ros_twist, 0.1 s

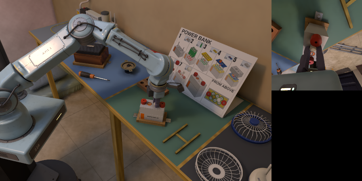R 637 195 99, 0 0 -100, 44 -90 0, 17. Base. Camera 706 -487 725, -18 76 -63, 97 23 0

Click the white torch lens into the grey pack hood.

twist: {linear: {x: -0.001, y: 0.002, z: 0.010}, angular: {x: -0.03, y: 0.00, z: 0.00}}
gripper: {position: 0.011}
cmd_vel: {linear: {x: 0.000, y: 0.000}, angular: {z: 0.00}}
